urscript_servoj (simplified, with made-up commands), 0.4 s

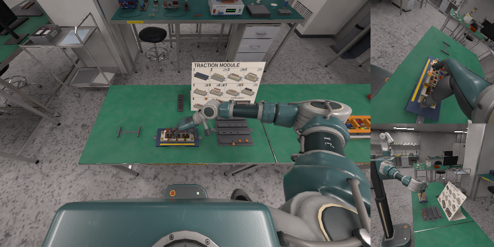R joints 69 43 -102 107 97 -39 -35, 387 0 83, -16 4 -99, 3 100 3, 96, tips 15 -12 123, 24 105 125, 6 106 125, -10 41 66, -22 39 59. Torso joints 784. Base. Head 0 60. Camera 120 -3 688, 50 0 -87, 0 -100 0
servoj([1.2028, 0.7494, -1.7768, 1.8588, 1.6956, -0.6748, -0.6066])
rq_move(0)
set_thumb([0.015, -0.012, 0.123])
set_index([0.024, 0.105, 0.125])
set_middle([0.006, 0.106, 0.125])
set_ring([-0.010, 0.041, 0.066])
set_little([-0.022, 0.039, 0.059])
set_torso([0.784])
set_base([0.000, 0.000, 0.0000])
set_head([0.0015, 1.0500])

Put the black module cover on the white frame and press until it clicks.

servoj([1.2302, 0.7181, -1.8052, 1.8396, 1.6294, -0.6081, -0.4646])
rq_move(61)
set_thumb([0.015, 0.005, 0.124])
set_index([0.024, 0.092, 0.125])
set_middle([0.006, 0.091, 0.125])
set_little([-0.021, 0.039, 0.059])
set_base([0.000, 0.000, 0.0002])
